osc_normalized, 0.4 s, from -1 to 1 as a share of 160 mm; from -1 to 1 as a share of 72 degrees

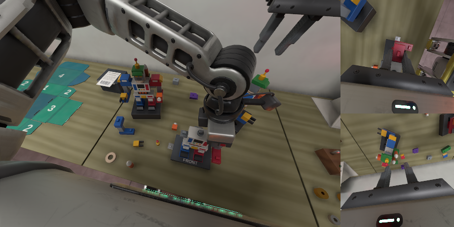R 433 -149 332, 21 0 -98, 1 100 0, 37. L 273 -82 150, 0 -21 -98, -100 4 0, 25. Base. Head 12 54. Camera 110 16 458, 58 12 -81, 21 -98 0

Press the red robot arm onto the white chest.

[0.000, 0.000, 0.000, 0.000, 0.000, 0.000, 0.33, -0.002, 0.001, 0.115, 0.000, 0.000, 0.000, 0.98, 0.000, 0.000, 0.000, 0.000, 0.000]
